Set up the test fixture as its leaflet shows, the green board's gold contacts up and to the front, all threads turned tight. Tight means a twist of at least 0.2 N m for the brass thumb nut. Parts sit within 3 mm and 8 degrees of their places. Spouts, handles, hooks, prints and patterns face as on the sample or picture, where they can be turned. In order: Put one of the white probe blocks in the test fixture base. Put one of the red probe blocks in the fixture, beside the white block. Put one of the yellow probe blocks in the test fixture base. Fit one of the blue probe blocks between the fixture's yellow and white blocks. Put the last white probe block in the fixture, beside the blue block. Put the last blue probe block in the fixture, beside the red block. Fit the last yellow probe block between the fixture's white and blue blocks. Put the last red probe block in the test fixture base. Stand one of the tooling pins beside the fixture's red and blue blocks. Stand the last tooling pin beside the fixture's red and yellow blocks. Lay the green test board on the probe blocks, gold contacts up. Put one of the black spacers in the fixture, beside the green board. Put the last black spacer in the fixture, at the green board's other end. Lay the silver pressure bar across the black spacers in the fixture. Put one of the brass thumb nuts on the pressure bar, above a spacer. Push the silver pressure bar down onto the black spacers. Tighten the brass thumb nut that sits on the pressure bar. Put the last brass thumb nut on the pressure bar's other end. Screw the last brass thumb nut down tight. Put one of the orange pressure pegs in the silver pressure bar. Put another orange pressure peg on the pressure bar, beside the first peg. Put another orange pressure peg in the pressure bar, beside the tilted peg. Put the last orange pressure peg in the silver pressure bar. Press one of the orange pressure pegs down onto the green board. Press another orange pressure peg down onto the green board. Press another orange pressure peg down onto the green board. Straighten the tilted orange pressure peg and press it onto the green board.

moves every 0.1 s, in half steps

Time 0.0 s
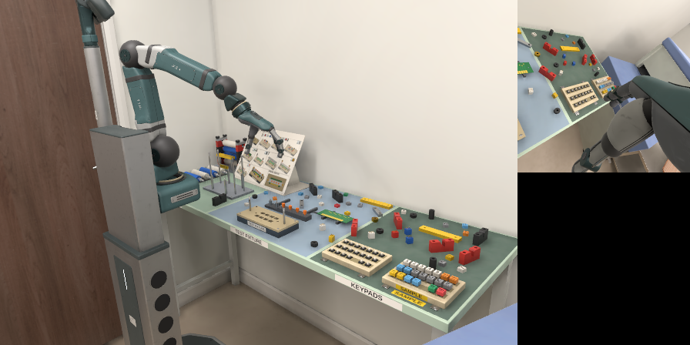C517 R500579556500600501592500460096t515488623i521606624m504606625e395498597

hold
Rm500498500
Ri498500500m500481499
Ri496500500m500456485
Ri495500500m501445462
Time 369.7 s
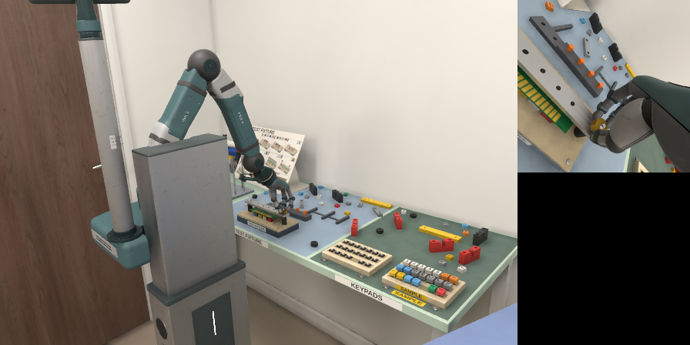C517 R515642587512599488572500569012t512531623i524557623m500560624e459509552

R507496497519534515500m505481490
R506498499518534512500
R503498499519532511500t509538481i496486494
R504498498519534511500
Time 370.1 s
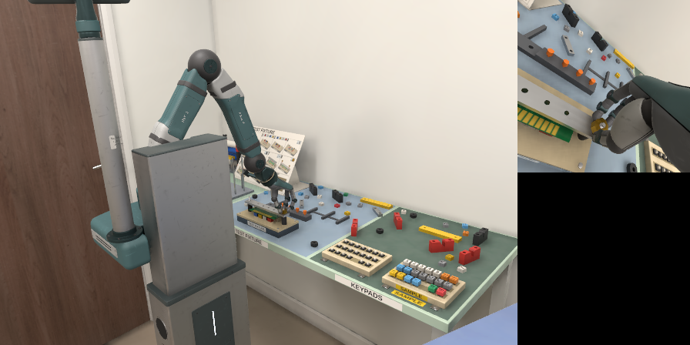C517 R515642587500600500587500550012t509532623i525557623m501561625e460509551

R505498496522534510500
R505498496523534508500t514537482m504478489
R505498496523534508500
R505498496522532507500
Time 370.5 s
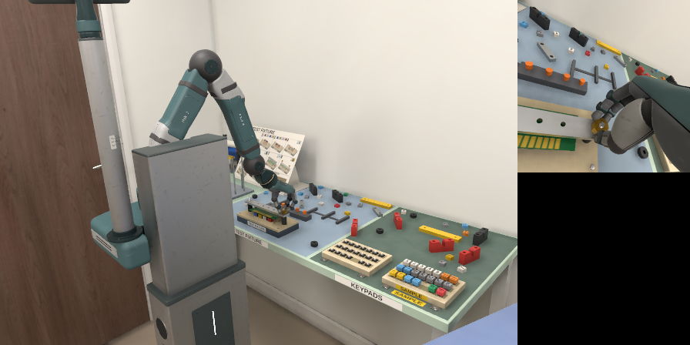C517 R515642587495599516596500528012t506532622i525556624m507563626e461509550

R504498498515520503500t518537482i495487494m498476487
hold
R503498499t521537482i495486493m497475487
hold
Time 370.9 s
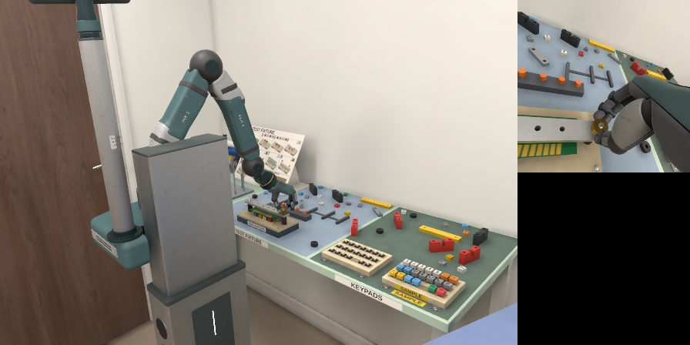C517 R515642587496597523598500520014t505532622i522559624m507563626e461510550

Rt516529489i499487494m499482491
Rt506511498i500495499m499493498
Rt500499500i500501500m499501500
Rt500497500i499503500m500503500
Rt501496500i500505500m500505500
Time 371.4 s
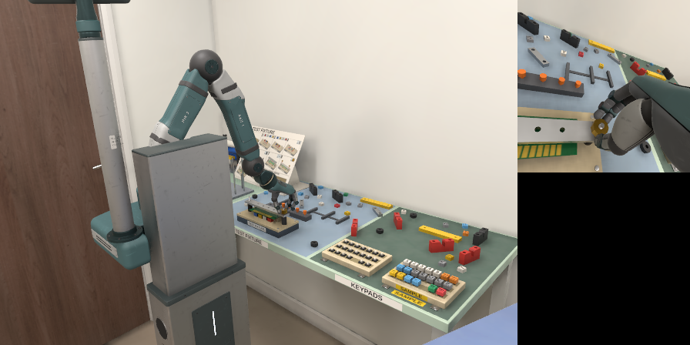C517 R516642587496597523598500519020t504529623i523561624m505565626e461510550

Rt507490500i500513500m501510499
Rt510490501i501510500m501507499
Rt508495501i501506500
Ri501501501
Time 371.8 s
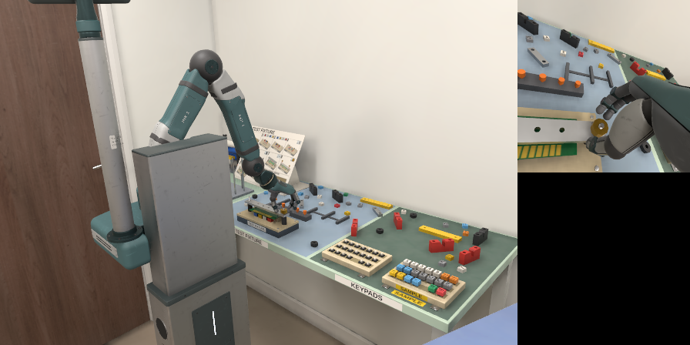C517 R516642587496597523598500519037t514520624i524572625m506573625e461510550

Rt502502501
Rm500499500
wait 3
R500484500t501498500i500502500m500502500
R499468504
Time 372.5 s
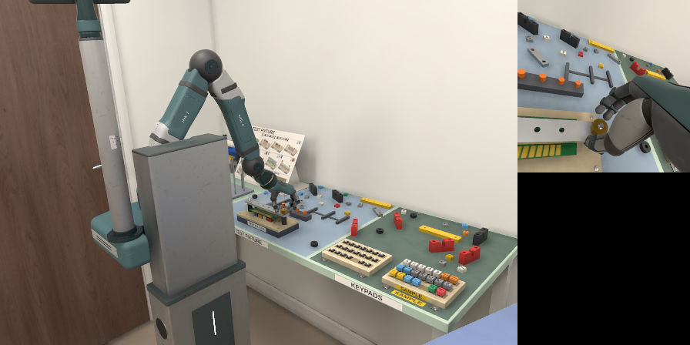C517 R516640587496597523598500519036t515521624i524572626m506572625e460509549

R493460529500492500500t500498500i500502500
R485462559497482501500t500499500
R478474587496474499500
R476490602497470498500
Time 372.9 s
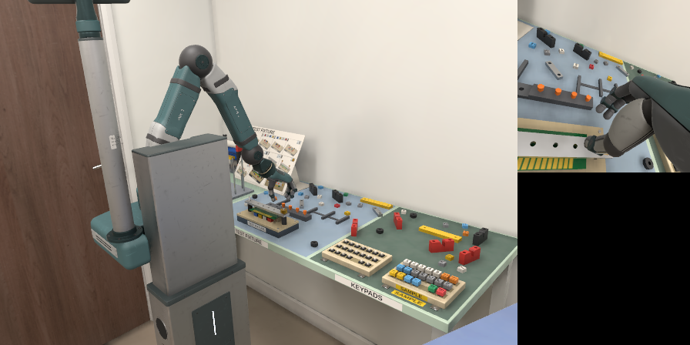C517 R513633597494598521595500530039t515520624i524574626m506574625e454506550

R474498608497470498500
R473500609497470498500
R466500609497470498500
R458500607497472498500
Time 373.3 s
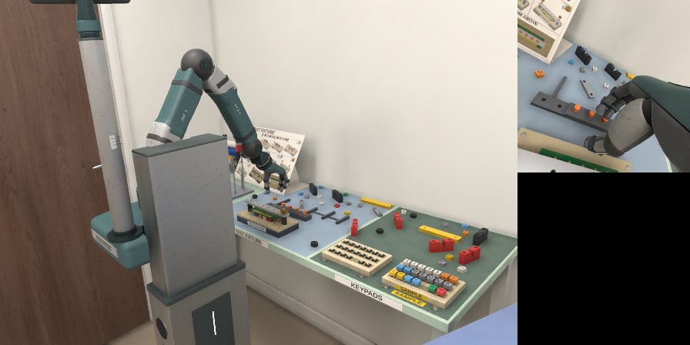C517 R507633619491598516586500551039t515520624i524574626m506574625e453509559

R441500595497472498500
R424502582498470496500
R410500563499472497500
R399500548498472499500
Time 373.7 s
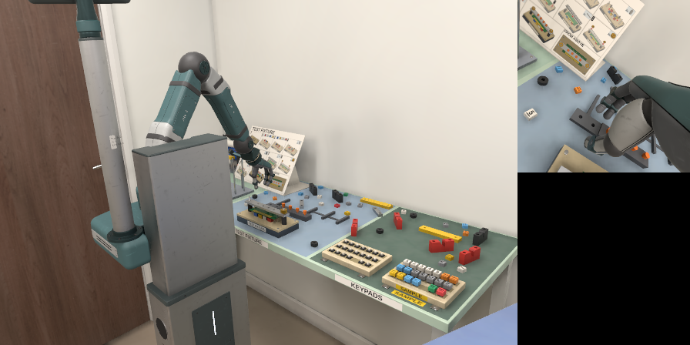C517 R493633636490599511574499568039t515520624i524574626m506574625e449510566

R395500543498472499500
R393500542499472497500
R393500542498472499500
R393500542498472499500
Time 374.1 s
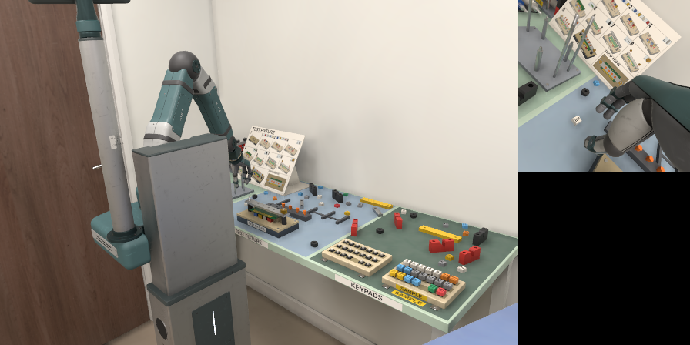C517 R474633643490599508560499580039t515520624i524574626m506574625e441509569

R397500550498472499500
R402500557499472497500
R408500566499472497500
R414500575499474497500
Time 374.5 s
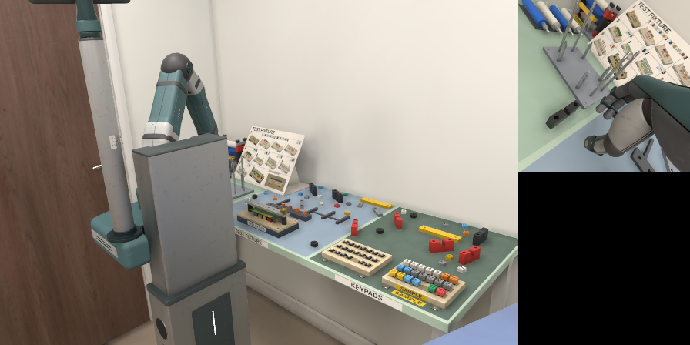C517 R452633655491599505540499592039t515520624i524574626m506574625e434511574

R418502580499474497500
R420504581499476497500
R421508579499478497500
R421514579499478497500
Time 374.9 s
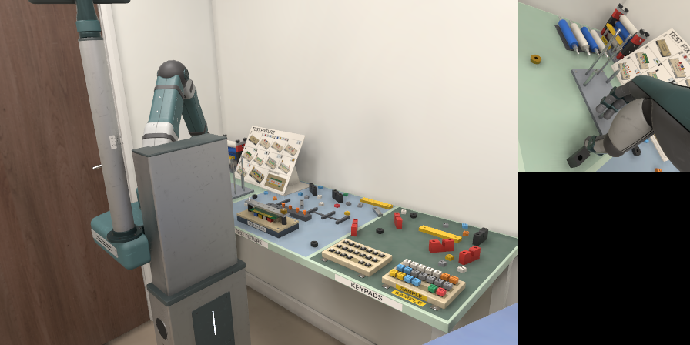C517 R435634672493600502523500597039t515520624i524574626m506574625e428517583

R424520579499478497500
R425526577501480496500
R426530576501480496500
R426532576501482496500
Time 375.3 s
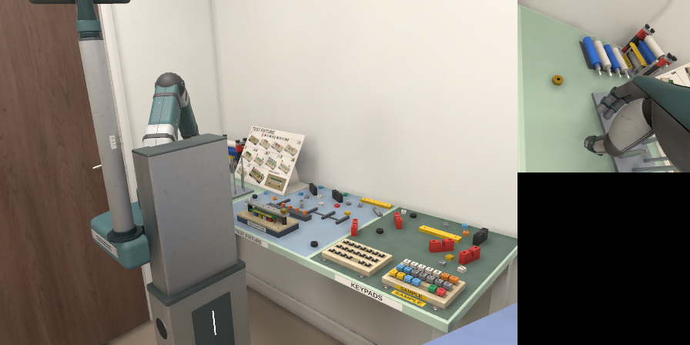C517 R420639688496600500507500600039t515520624i524574626m506574625e422527594

R426532576501482496500
R427532574502484497500
R432530570501486498500
R438526564501488498500
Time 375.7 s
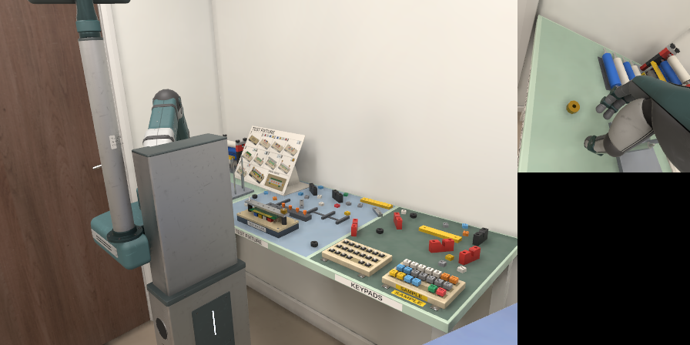C517 R404646704499600499495501600039t515520624i524574626m506574625e416542604

R452520550501490498500
R471514533501492498500
R484506516
hold
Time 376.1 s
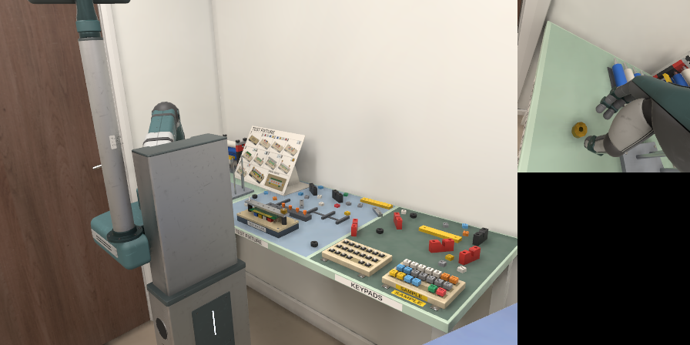C517 R397649712500600499489501599039t515520624i524574626m506574625e412552608

hold
hold
R497514501
R494530498502500501500
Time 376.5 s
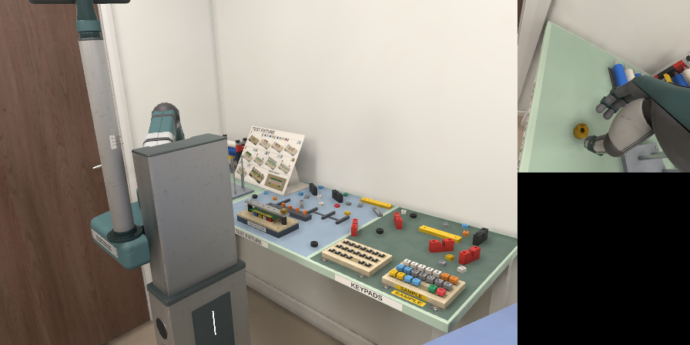C517 R397651712500600499489501599039t515520624i524574626m506574625e412553608

R494544498
R496546499
R497540501
R498528499
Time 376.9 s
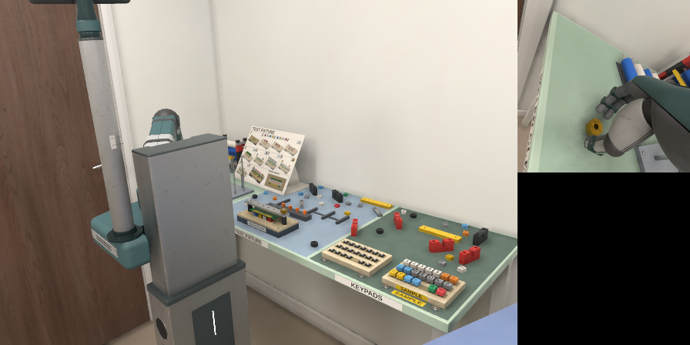C517 R396660712500600500489500599039t515520624i524574626m506574625e411558610

R501516498
R500504500
hold
hold
R500500500501498498500t500506500i500494500m500496500
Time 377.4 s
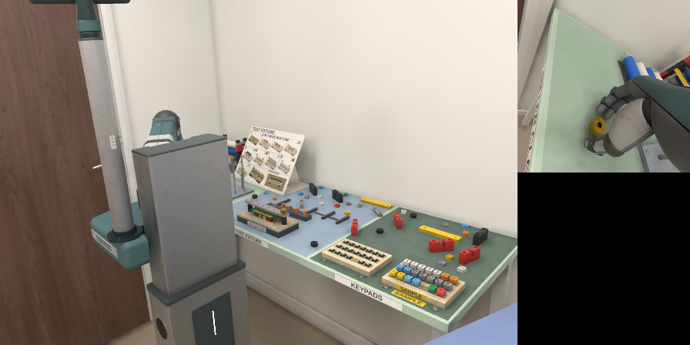C517 R396661711500600500489500599039t515520624i524574626m506574625e411560610

hold
Ri500494500m500496500
Rt500504500i500494500m500496500
Rt500504500i500494500m500496500
